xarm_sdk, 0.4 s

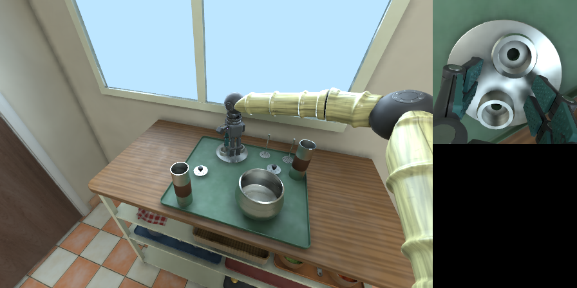R 821 46 39, 0 0 -100, 91 42 0, 66. Base. Camera 136 13 602, 77 12 -62, 16 -99 0
arm.set_servo_cartesian([821.1, 45.5, 39.1, 179.9, 0.1, 115.0])
arm.set_gripper_position(499)
base.move(0.0, 0.0, 0.0)

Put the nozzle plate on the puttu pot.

arm.set_servo_cartesian([820.9, 45.2, 36.3, 179.8, 0.1, 115.0])
base.move(0.1, 0.0, 0.0)
